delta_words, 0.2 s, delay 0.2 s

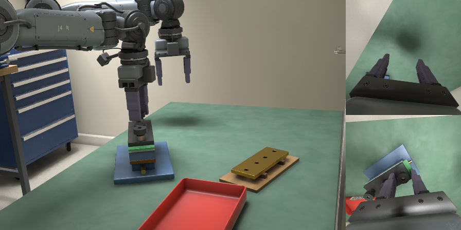R -100 265 908, 0 100 0, 28 0 96, 42. L -12 235 1136, 0 100 0, 99 0 11, 72. Base. Camera 1237, -2 29 96, 100 6 0

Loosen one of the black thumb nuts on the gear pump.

R right 0 tipaway 0 close 41 B500500500
